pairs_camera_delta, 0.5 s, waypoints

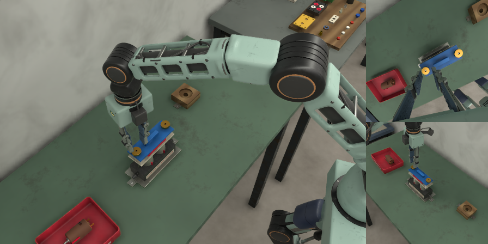R -126 51 983, 0 61 79, 80 -48 37, 32. Base. Camera 1841, 1 -62 -79

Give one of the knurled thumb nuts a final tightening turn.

position x=-3 y=+6 z=+2 rotation rx=-0.2 ry=-3.7 rz=-4.8 | base forward=+0 left=+0 turn_left=+0.0
